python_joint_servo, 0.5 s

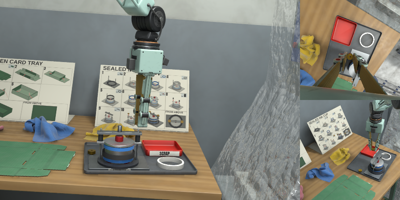R joints 40 50 77 0 54 -150, 734 -598 142, -2 1 -100, -94 -34 2, 26. Torso joints 143. Camera -555 -596 451, 98 -2 -18, -1 -100 7
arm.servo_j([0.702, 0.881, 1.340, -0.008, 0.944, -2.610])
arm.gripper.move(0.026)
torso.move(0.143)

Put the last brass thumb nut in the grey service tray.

arm.servo_j([0.688, 0.993, 1.323, -0.001, 0.823, -2.389])
arm.gripper.move(0.017)
